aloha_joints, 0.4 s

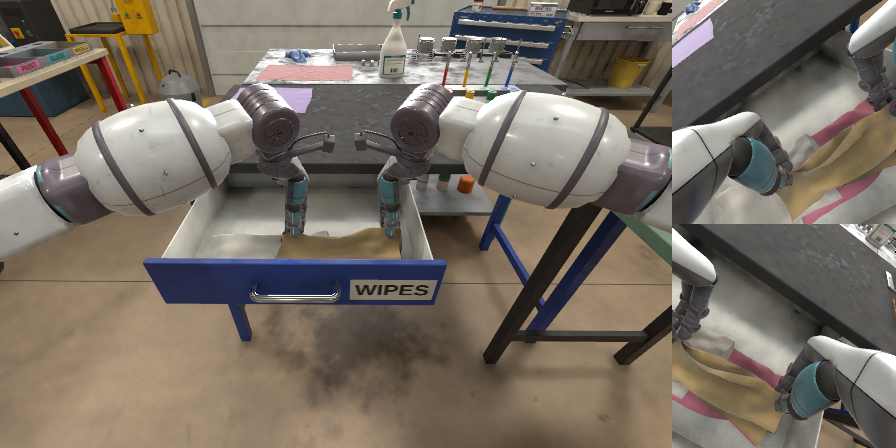R joints 116 40 -81 98 70 -85 58, 778 -116 794, -37 1 -93, 93 -1 -37, 0, tips 21 46 155, 30 65 156, 6 65 156. L joints 111 36 -74 97 66 -90 57, 779 88 793, -37 1 -93, -93 2 37, 0, tips 22 -49 154, 29 -67 155, 6 -64 154. Torso joints 276. Base. Head 0 40. Camera 264 0 1234, 77 0 -64, 0 -100 0
[1.942, 0.629, -1.293, 1.695, 1.149, -1.570, 0.989, 0.00, 0.022, -0.049, 0.154, 0.029, -0.067, 0.155, 0.006, -0.064, 0.154, 2.030, 0.693, -1.413, 1.709, 1.222, -1.490, 1.020, 0.00, 0.021, 0.046, 0.155, 0.030, 0.065, 0.156, 0.006, 0.065, 0.156, 0.276, 0.000, 0.000, 0.000, 0.000, 0.699]

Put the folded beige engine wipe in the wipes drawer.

[1.922, 0.590, -1.303, 1.597, 1.124, -1.525, 0.937, 0.00, 0.022, -0.060, 0.150, 0.029, -0.059, 0.153, 0.006, -0.063, 0.153, 2.014, 0.656, -1.435, 1.614, 1.207, -1.441, 0.974, 0.00, 0.022, 0.060, 0.151, 0.029, 0.056, 0.152, 0.006, 0.059, 0.153, 0.276, 0.000, 0.000, 0.000, -0.002, 0.699]
